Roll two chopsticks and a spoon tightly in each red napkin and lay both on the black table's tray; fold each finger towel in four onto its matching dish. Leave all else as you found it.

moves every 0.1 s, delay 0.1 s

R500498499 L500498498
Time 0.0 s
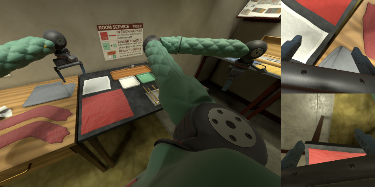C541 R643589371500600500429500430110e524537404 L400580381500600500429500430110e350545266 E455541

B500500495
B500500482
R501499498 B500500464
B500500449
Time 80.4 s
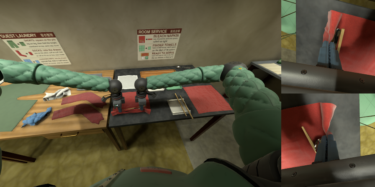C546 R508648351502599483510483402002e630570355 L468648347502599483489517598002e354545325 E493546

R499499509497500499500 L499499509497500500500
R499500509497500499500 L499499509497500499500
R499500510496500499500 L499500509497500499500
R499500510496500500500e494501503 L499501509496500500500
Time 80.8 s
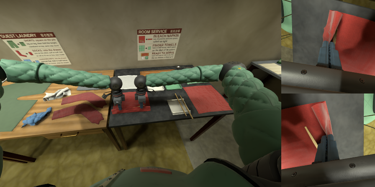C546 R507648355502598479510479403002e629570356 L467648351503598478489522597002e355546325 E493546

R499501509497500500500 L499502509496500500500
R500502508497500500500 L499502509497500500500
R500504508497500499500 L499503509497500500500
R499504508497500499500 L499504508497500500500
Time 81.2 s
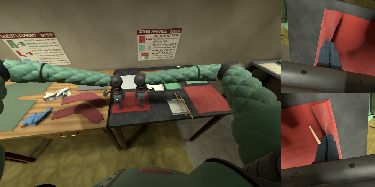C546 R507649359502596474510474404002e628570357 L467649355503596473489527596002e356548326 E493546

R499505508497500500500 L499505508497500500500
R499505507497500500500 L499505507497500499500
R500506506 L499505506e507506506
R499505505498500499500 L499505505498500500500
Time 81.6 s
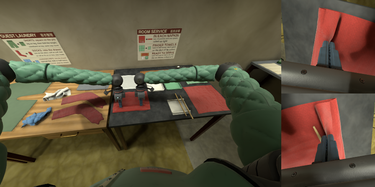C546 R507651363503595469510469405002e626572357 L467651358504595469489531594002e358550328 E493546

R500503504498500500500 L500503503
R500502502 L500502502499500500500
hold
hold
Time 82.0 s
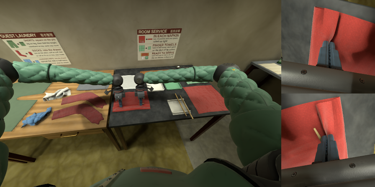C546 R506653365503594467510467406002e625573357 L466653360504594467490533594002e359551329 E493546

hold
hold
R501499500
L500499500
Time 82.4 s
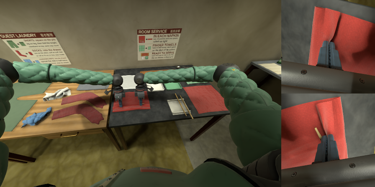C546 R506653365503594467510467406002e625574357 L466653360504594467490533594002e359551329 E493546

R500498501 L500498501499501500500
R500497502499500499500 L500497502
R500496504 L500496503
R500495505 L500495505
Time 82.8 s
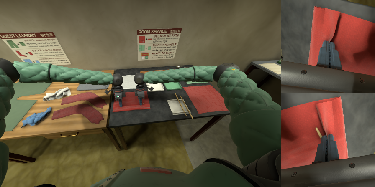C546 R506653365503594467510466406002e625573358 L466653361504594466490534593002e360551329 E493546

R499495506 L499495507501500501500
R499496507502500500500 L499496508502500501500
R499498509504500500500 L499498508503500501500
R499498510505500501500 L499499509505500500500
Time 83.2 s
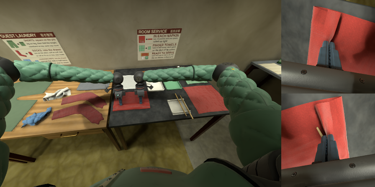C546 R506652368504594467510467406002e624573358 L466652364503594467490533594002e360550329 E493546

R499499509505500501500 L499499509506500500500
R499500508506500501500e497497502 L499500508506500501500
R499502508508500501500 L499502507507500501500
R500502506508500501500 L500503506507500501500
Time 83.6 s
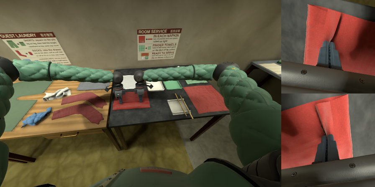C546 R506652372503596474510474404002e624571358 L466652368503597474490526596002e360549329 E493546

R500503503506500500500 L500502504506500501500e504500503
R500502502504500500500 L500501502504500501500e505500504
L500500501502500500500e504502503
hold
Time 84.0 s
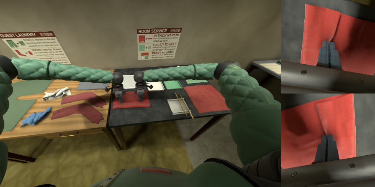C546 R505653374502598482510482402002e625570358 L466653370501598482490518598002e360548330 E493546

hold
hold
hold
R500498499500500500510 L500498499500500500510
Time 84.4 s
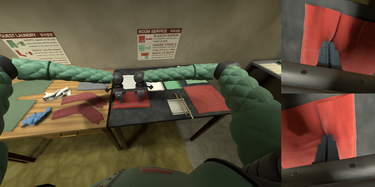C546 R505653375502598483510483402002e625570358 L466653370502598482490518598002e360548330 E493546

R500498500500500500511 L499498499500500500511
R500498501 L499498500
R500498501500500500503 L500498501501500500506
R500497500
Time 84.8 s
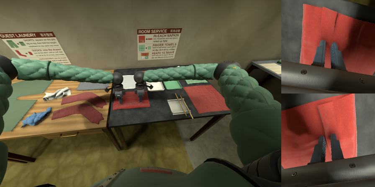C546 R505653375502598483510482402013e625570358 L465653371502598482490518598013e360548329 E493546

L500498500
R500498499
hold
hold
R500497499501500500503 L501497499501500500503
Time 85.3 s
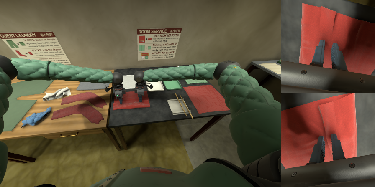C546 R505652375502598482510482402016e625570358 L465653371502599483490517598016e360547329 E493546

R501494499502500500509 L503494499501500500509
R501491499503500501500 L504491498503500501500
R502489498504499501517 L506489497504500501517
R502489495505499501500 L506489495505500500500
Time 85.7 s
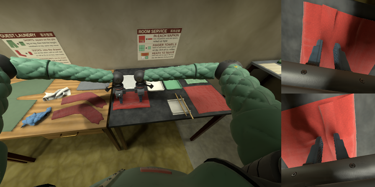C546 R506650375501599485510485402035e625569358 L466651371501599486490514598036e360546329 E493546

R502489492506500501523 L506489493505500500523
R502492489506500501500 L504492490506500501500
R502495488506500500519 L503495488506500501519
R501497487505500500500 L501497487505500500500
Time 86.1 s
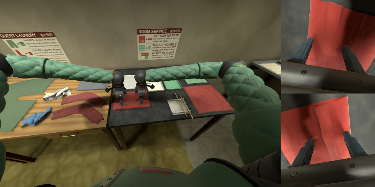C546 R506647372500600494511494401075e628567357 L469647368500600494490506599075e360544329 E493546

R501497489504500500508e500498500 L501497489504500500508e501498500
R501498492503500500500 L501498491503500501500
R501498494503500500500 L501498493502500501500
L500499496501500500500
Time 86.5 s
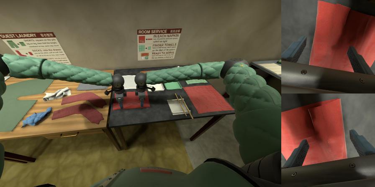C546 R507647369500600499511499401090e629566357 L469647364500600499490501599090e359542328 E493546

R500499498 L500498499
hold
hold
R500500498 L500501499
R500502498500500500497 L500503499500500500497
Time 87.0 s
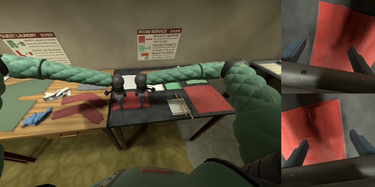C546 R507647368500600500511500401090e630566356 L469647364500600499490501599090e359542328 E493546

R500505498 L500506498
R500508499 L500507498501500500500
R500510498 L500510498
R500511498500501501496 L500511498500500500496
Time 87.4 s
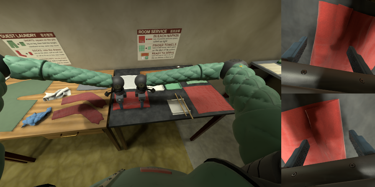C546 R507649368500600500511500401087e629567356 L469649364500600500490500599087e359544328 E493546

R500510498 L500511499500500500500
R501509499 L501509499
R500506499 L501506499
R500503499 L500504498
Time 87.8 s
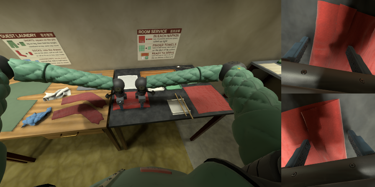C546 R507654367499600500510500401083e629570356 L469654364500600500490500599083e359547329 E493546

R500501498
hold
hold
hold
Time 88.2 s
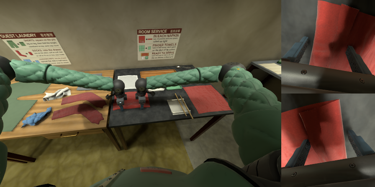C546 R507655367499600500510500401083e629571356 L469656363500600500490500599083e359548329 E493546

R500498499500500499497 L501499498500500500497
R500498498 L501499497
R500499497 L500499496
R500499496 L500499496500500500497
R500499496 L500499496
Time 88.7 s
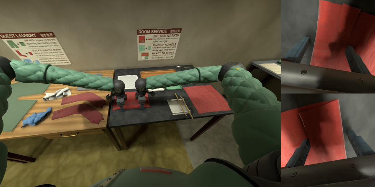C546 R507655367500600500510500401083e629571356 L469656363500600500490500599080e359548329 E493546

R501498496 L501498496501500500497
R501499496500499500497
R500499496 L501499496500500500497
R500499496500500500497 L500499496
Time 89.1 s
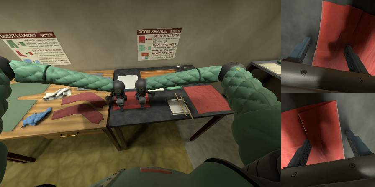C546 R507655366500600500511500401077e629571356 L469656361500600501490499599074e359548329 E493546

R500498496 L500499496500500500497
R501498496500500500497 L500498496
R500498496 L501499495500500500497
R500499496500500500497 L501499496
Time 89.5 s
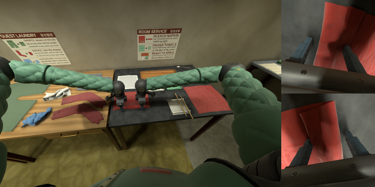C546 R507655364500600500511500401071e629571356 L469656360500600500490500599068e359548329 E493546

R500499496 L501499496500500500497e504500503
R501499497500500500497
L500498498500500500497
R500499499500500500497
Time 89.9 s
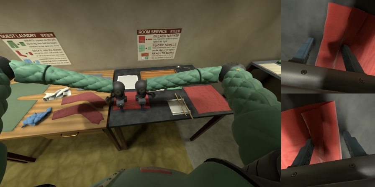C546 R507656363500600500511500401065e630572355 L470656359500600500490500599062e359548329 E493546

L500499500500500500497
R500499499500500500497 L500499500
R500499499 L500499499500500500497
R500499499500500500497
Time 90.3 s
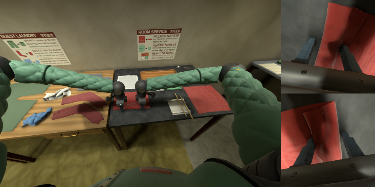C546 R507656363500600500511500401059e630572355 L469656359500600500489500599056e359548329 E493546

R500498499 L500498499500500500497
R500498499500500500497
L500499499500500500497
R500499499500500500497
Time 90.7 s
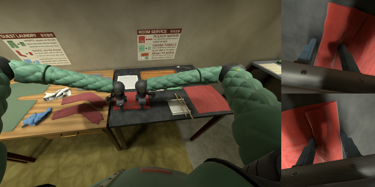C546 R507656363500600500511500401053e630572355 L469656359500600500489500599050e359548329 E493546

L500499499500500500497
R500499499500500500497
L500498499500500500497
R500499499500500500497
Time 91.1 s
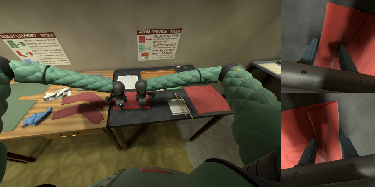C546 R507656363500600499511499401047e630572355 L469656359500600500489500599044e359548329 E493546

L500499499501500500497
R500498499500500500497
L500499499500500500497
R500498499501500500497
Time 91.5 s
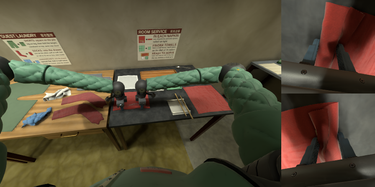C546 R507656363500600499511499401041e630572355 L469656359500600501489499599038e359548329 E493546

R500499499 L500499499500500500497
R500499499500500500497
hold
R500499499500500500497
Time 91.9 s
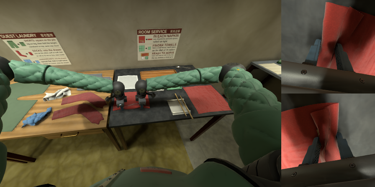C546 R507656363500600500511500401035e630572355 L469656359500600500489500599032e359548329 E493546

L501498499500500500497
R500499499500500500497
L500499499500500500497
R500498499500500500497
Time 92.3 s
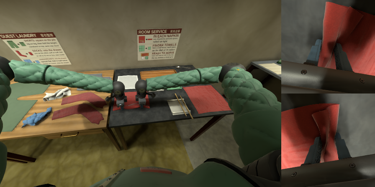C546 R507656363500600500511500401029e630572355 L470656359500600500489500599030e359548329 E493546

L500499499500500500497
R500499499500500500497 L500499499500500500497
L500499499500500500497
R500499499500500500497 L500499499500500500497
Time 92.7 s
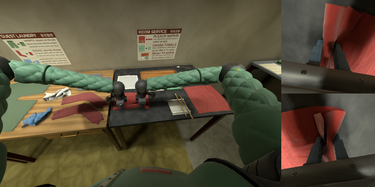C546 R507656363500600499511499401024e630572355 L469656359500600500489500599024e359548329 E493546

L500499499500500500497
R500498499501500500497 L500499499500500500497
L500499499500500500497
R500499499500500500497 L501499499500500500497
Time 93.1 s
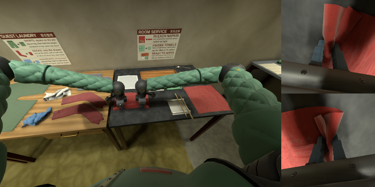C546 R507656363500600500511500401018e630572355 L469656359500600500489500599019e359548329 E493546

L501499499500500500497
R500499500500500500497
L500499499500500500497
R499498499500500500497
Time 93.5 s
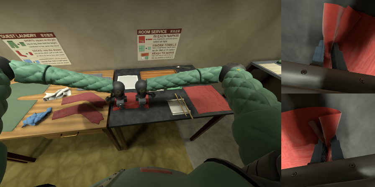C546 R507656363500600500511500401013e630572355 L469656359500600500489500599016e359548329 E493546

L500499498500500500497
R499498499500500500497
hold
L501499499500501500500
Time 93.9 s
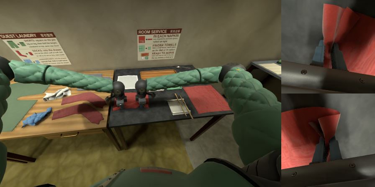C546 R507656363500600499511499401008e630572355 L469656359500600500488500599016e359548329 E493546

hold
hold
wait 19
R499499499499500500500 L501499498499501500500
R499498499497500500500 L501498498497501499500
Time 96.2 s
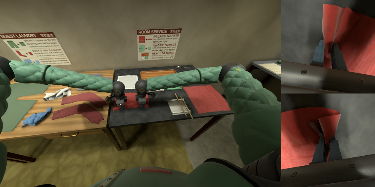C546 R507656363500600499511499401008e630572355 L469656359500600500489500599016e359548329 E493546

R499498499495500500500 L501498499494501499500
R499497500493500500500e495499503 L501498499492501499500
R499497500491500499500 L501497499491502499500
R499496500490500499500 L501496499490501498500
